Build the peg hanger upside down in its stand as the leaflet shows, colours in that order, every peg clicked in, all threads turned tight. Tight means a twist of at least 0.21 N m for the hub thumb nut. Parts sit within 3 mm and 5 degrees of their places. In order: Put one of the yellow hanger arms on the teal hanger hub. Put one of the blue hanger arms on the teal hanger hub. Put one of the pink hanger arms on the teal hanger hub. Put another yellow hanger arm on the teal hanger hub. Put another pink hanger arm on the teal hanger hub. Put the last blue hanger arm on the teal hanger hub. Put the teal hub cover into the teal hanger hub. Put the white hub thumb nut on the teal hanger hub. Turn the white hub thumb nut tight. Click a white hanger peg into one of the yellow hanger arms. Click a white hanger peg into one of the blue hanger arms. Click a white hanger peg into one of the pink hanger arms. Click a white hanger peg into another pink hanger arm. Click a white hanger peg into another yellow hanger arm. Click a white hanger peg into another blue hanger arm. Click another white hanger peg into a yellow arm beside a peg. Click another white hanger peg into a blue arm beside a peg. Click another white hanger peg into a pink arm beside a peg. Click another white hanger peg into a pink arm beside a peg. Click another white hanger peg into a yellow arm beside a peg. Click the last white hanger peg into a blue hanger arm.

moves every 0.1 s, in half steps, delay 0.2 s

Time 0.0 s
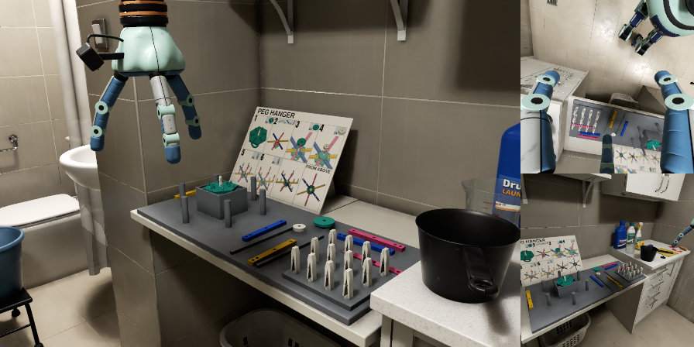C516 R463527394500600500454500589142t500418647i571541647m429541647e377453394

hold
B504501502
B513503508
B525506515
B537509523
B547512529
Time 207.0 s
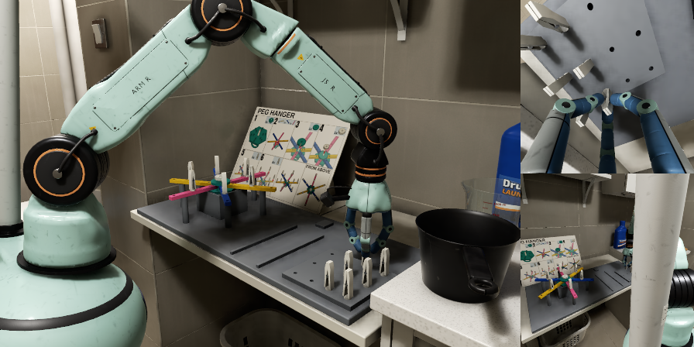C516 R552598453500600500530500595010t500487646i511506645m488508646e483484448

R499480502i490494494
R490470509
R477456521500498500500m513491493
R455430541500494500500
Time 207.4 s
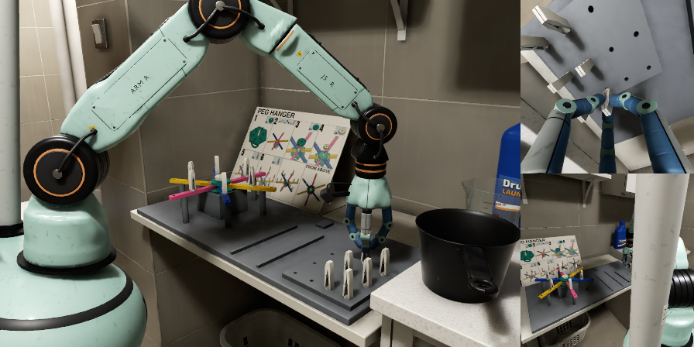C516 R552594454500600500530500595009t500488646i510506645m489508646e481481449

R434402559500492500500
R416386573499490502500t500511494i489494493m513490491
R405384584499488502500t500513493i487493492m515488490
R401404589499488502500t500514492i486491491m517487488
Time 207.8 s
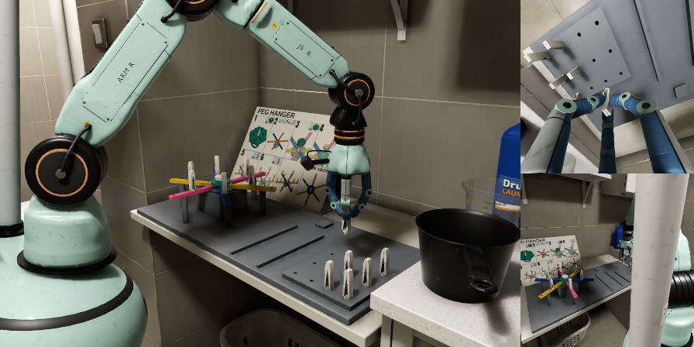C516 R538575466501600500524500597009t500488646i510506645m489507646e464469451

R399434589501488503500t500515492i485491490m518487488
R399464591501488503500
R399486591501488503500
R399496591499488502500
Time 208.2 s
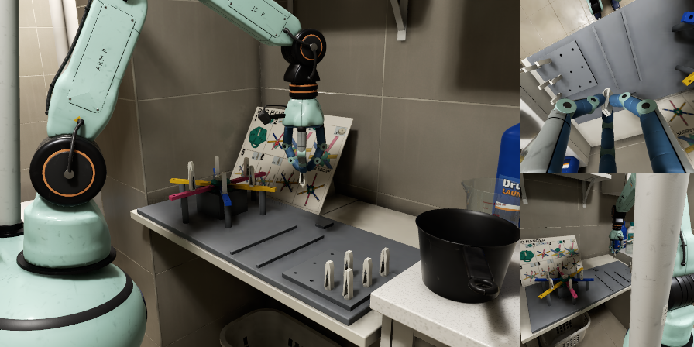C516 R517560486501600500516500599008t500488646i510506645m489507646e445460453

R399500591499488502500
R399502591501488503500
R401500589501488503500m517486488
R399500591501488503500
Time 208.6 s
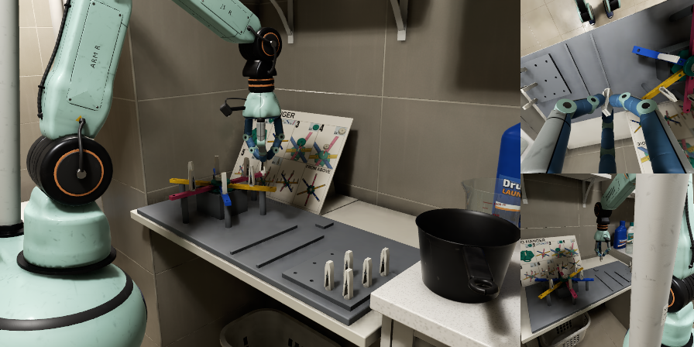C516 R495559505501600499507501600008t500488646i510506645m489507646e437457454

R400502591501488503500
R398502592501488503500
R399502591501488503500
R398500593501488503500
